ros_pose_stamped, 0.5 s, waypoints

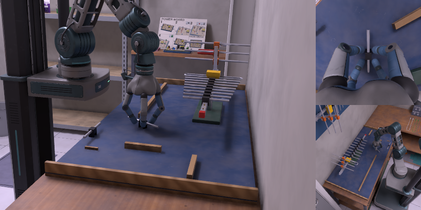R 430 -278 42, -1 0 -100, 97 25 -1, 37, tips 0 -28 158, 28 0 157, 0 28 157, -28 0 157. Base. Camera 696 -1388 445, -18 94 -29, 98 20 3
pose: {position: {x: 0.4296, y: -0.2776, z: 0.0419}, orientation: {x: -0.611, y: -0.792, z: 0.002, w: 0.003}}
gripper: {position: 0.0373}
thumb: {thumb_x: 0.0000, thumb_y: -0.0282, thumb_z: 0.1577}
index: {index_x: 0.0277, index_y: 0.0000, index_z: 0.1574}
middle: {middle_x: 0.0000, middle_y: 0.0281, middle_z: 0.1573}
ring: {ring_x: -0.0276, ring_y: 0.0000, ring_z: 0.1575}
base: {forward: 0.0000, left: 0.0000, turn_left: 0.000}

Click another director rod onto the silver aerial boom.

pose: {position: {x: 0.4295, y: -0.2777, z: 0.0419}, orientation: {x: -0.611, y: -0.792, z: 0.002, w: 0.003}}
gripper: {position: 0.0112}
thumb: {thumb_x: 0.0000, thumb_y: -0.0198, thumb_z: 0.1577}
index: {index_x: 0.0207, index_y: 0.0000, index_z: 0.1574}
middle: {middle_x: 0.0000, middle_y: 0.0193, middle_z: 0.1574}
ring: {ring_x: -0.0189, ring_y: 0.0000, ring_z: 0.1576}
